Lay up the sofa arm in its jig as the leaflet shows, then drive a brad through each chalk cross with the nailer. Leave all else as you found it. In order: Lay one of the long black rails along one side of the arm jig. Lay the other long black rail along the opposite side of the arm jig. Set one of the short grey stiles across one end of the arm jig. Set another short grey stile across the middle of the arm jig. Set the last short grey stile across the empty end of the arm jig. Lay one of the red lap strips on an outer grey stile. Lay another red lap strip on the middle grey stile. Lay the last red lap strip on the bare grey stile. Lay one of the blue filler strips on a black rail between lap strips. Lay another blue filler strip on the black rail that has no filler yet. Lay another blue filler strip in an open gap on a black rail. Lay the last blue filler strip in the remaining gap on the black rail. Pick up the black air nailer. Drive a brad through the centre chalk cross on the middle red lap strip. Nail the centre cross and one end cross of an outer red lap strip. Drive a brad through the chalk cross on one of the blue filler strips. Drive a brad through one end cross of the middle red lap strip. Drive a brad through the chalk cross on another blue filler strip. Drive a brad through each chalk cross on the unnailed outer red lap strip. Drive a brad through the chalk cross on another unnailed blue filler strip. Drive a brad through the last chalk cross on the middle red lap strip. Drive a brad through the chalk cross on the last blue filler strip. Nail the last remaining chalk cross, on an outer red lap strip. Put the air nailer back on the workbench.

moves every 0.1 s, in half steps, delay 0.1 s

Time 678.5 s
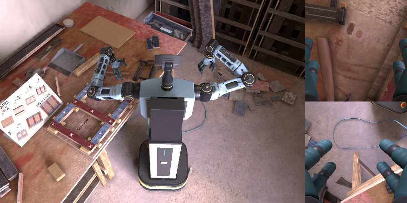C554 R594830553500600499405500469063t519460631i519539631m481540631r481461631e647806507 L448860581541591497469511405111t519566631i519434631m481434631r481566631e408842518

L684492558533604485500e570478624
L676486546534602493500e572458620
L659482536534598501500e572440610
L639482529532592509500e570426598
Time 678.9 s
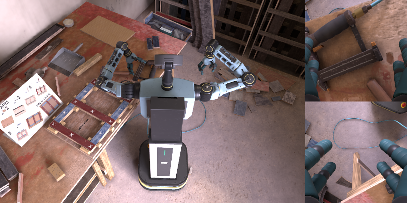C554 R594830553500600499405500469063t519460631i519539631m481540631r481461631e647806507 L478860591544589487424529441111t519566631i519434631m481434631r481566631e420837538

L615482526533584515500e567418584
L589484523533576521500e563408572
L567484524531568525500e558410556
L545486524529560527500e552408544
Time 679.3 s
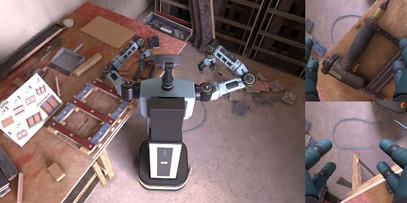C554 R594830553500600499405500469063t519460631i519539631m481540631r481461631e647805506 L496857595528595486404527489111t519566631i519434631m481434631r481566631e431823551

L529484527525550527500e549416534
L513484530523542527500e541426525
L505484528519534523500e535436515
L497484524517526521500e526446509
